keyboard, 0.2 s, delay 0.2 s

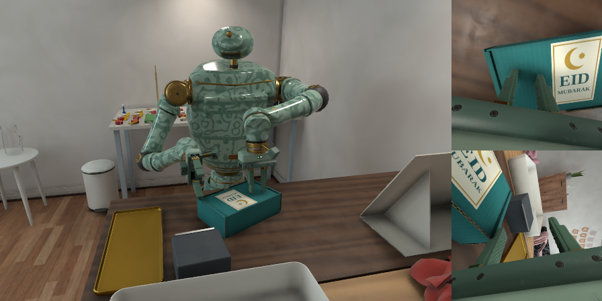R -78 398 797, 28 20 -94, 6 -98 -19, 70. L 100 432 843, 4 99 -11, -96 0 -28, 29. Base. Camera 518, 0 34 94, 100 0 0

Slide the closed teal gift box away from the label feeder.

R> s1 L> a2 r7 w4
